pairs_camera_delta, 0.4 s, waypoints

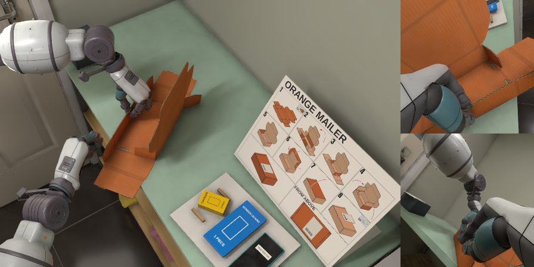R -311 38 1276, 27 -17 95, 25 -94 -24, 0, tips 19 53 152, 31 65 155, 6 68 154. L -211 -69 1389, -15 54 83, -93 -37 8, 0, tips 22 -44 152, 28 -60 154, 7 -62 152. Base. Camera 1932, 0 -58 -81

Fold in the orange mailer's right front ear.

R: position x=+28 y=+25 z=+23 rotation rx=+2.3 ry=+0.8 rz=-0.3 grip=+1 thumb thumb_x=+2 thumb_y=+1 thumb_z=+0 index index_x=+0 index_y=-2 index_z=-1 middle middle_x=+0 middle_y=+0 middle_z=+0 | L: position x=-2 y=+6 z=+14 rotation rx=+0.1 ry=-0.3 rz=+0.1 thumb thumb_x=+4 thumb_y=-27 thumb_z=-10 index index_x=+1 index_y=+18 index_z=-8 middle middle_x=+0 middle_y=+4 middle_z=-2 | base forward=+0 left=+0 turn_left=+0.0
